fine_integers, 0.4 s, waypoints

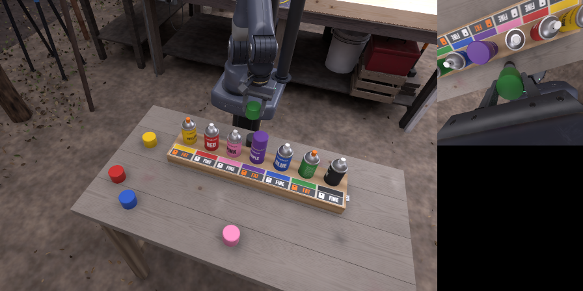R 316 124 200, 0 -1 -100, 1 -100 1, 48. Base. Camera 1019 262 820, -62 -23 -75, -37 93 2
31631,12369,20047,31340,84,38,4837,0,0,0

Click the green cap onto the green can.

36064,28436,20049,31408,87,14,4502,6,7,0
